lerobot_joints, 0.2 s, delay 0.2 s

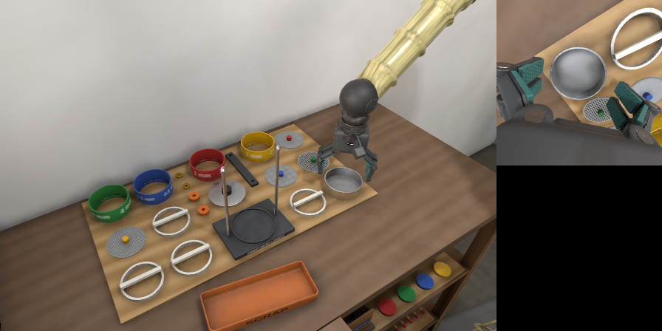R joints 136 50 27 130 98 55 -42, 560 -283 67, 0 0 -100, 97 23 0, 112. Torso joints 596. Base. Camera 424 496 748, 37 -66 -65, -88 -47 -3
{"j1.pos": 135.8, "j2.pos": 50.4, "j3.pos": 27.5, "j4.pos": 129.5, "j5.pos": 98.1, "j6.pos": 55.1, "j7.pos": -42.4, "grip.pos": 100, "t1.pos": 596.5, "forward.pos": 0.0, "left.pos": 0.0, "turn_left.pos": 0.0}

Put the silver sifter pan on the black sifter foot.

{"j1.pos": 132.0, "j2.pos": 49.4, "j3.pos": 26.6, "j4.pos": 129.1, "j5.pos": 94.1, "j6.pos": 52.1, "j7.pos": -40.6, "grip.pos": 100, "t1.pos": 596.5, "forward.pos": 0.1, "left.pos": 0.0, "turn_left.pos": 0.0}
